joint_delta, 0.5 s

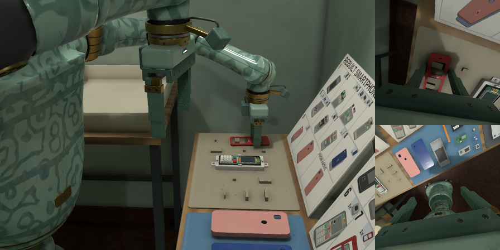R joints 129 23 -94 102 -100 111 -137, 432 -58 308, 0 0 -100, 0 -100 0, 110. L joints 84 73 -93 83 109 -86 54, 470 524 18, -2 6 -100, 31 -95 -7, 57. Torso joints 264. Base. Camera 674 -682 575, -30 87 -39, 95 32 -2

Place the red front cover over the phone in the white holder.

L496498500496497506496500 B500500500
